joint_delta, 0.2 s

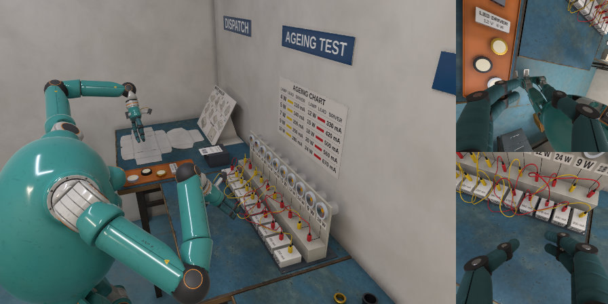R joints 45 56 -18 137 47 -101 137, 461 -226 166, 58 6 -81, 18 -98 6, 40, tips 0 -29 145, 12 28 147, -12 28 147. L joints 70 113 -62 104 -40 77 -87, 360 395 230, -2 -51 -86, -3 -86 51, 40, tips 0 29 145, 12 -28 147, -12 -28 147. Torso joints 460. Base. Camera 36 -984 824, 44 78 -45, 86 -51 -3

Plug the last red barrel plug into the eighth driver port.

done
